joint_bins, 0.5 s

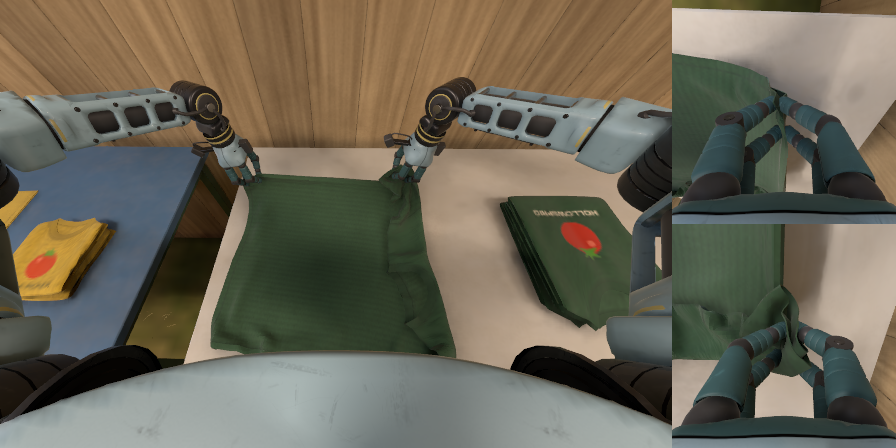R joints 99 40 -110 84 -79 67 -139, 560 -179 121, 10 15 -98, 100 0 10, 0, tips 18 0 130, 19 11 132, -19 8 132, -19 -8 132. L joints 105 43 -121 82 -70 64 32, 557 233 114, 6 -15 -99, 100 0 6, 0, tips 19 0 129, 19 -12 133, -19 -7 132, -19 5 131. Torso joints 688. Base. Head 0 58. Camera 123 0 573, 53 0 -85, 0 -100 0

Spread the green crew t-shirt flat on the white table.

126 121 122 122 90 98 144 1 128 128 128 128 128 128 128 128 128 128 128 128 116 109 127 103 112 108 128 0 128 128 128 128 128 128 128 128 128 128 128 128 128 128 128 128 128 128
